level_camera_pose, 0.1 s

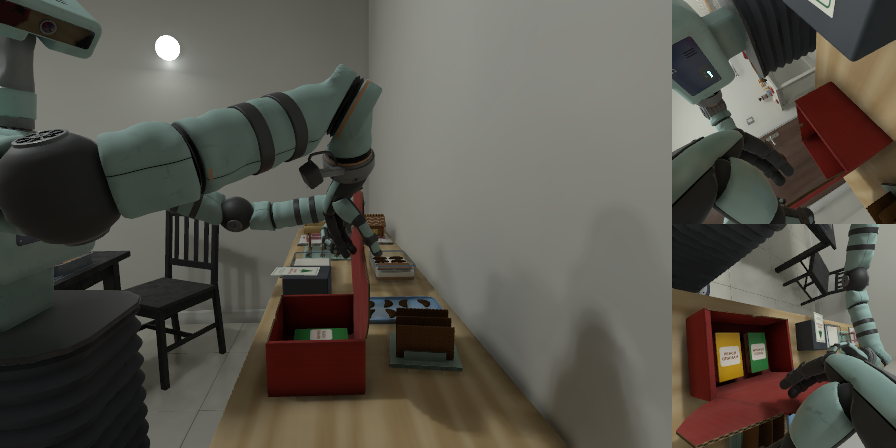R 32 123 564, 42 91 1, -44 20 87, 66, tips 12 0 105, 18 79 106, 4 79 105. L 22 186 870, 45 37 -81, 87 1 49, 33, tips 13 -16 104, 18 -62 105, 4 -62 105. Base. Camera 347, 0 15 99, 100 1 0
R508531391542591501456520587066t500500500i500500500m500500500 L505547467545537419587501549033t500500500i500500500m500500500 B500500500

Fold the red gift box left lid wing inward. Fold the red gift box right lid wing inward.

R508531391542591500456520587066 L506547466546537419587500549034t500501500
